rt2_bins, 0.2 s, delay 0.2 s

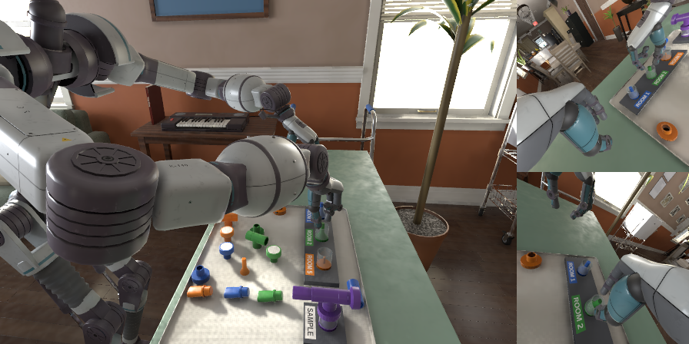R 773 32 93, 0 0 -100, 65 76 0, 13, tips 21 34 153, 23 81 155, 9 54 92. L 706 300 148, 0 1 -100, -94 35 1, 35, tips 22 -30 153, 30 -86 154, 6 -86 154. Base. Camera 702 -713 592, -14 89 -43, 99 14 -3

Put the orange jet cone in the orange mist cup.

0 118 120 136 128 128 128 229 128 128 128 128 128 128 128 128 128 128 128 128 128 128 128 180 128 128 128 128 128 128 128 128 128 128 128 128
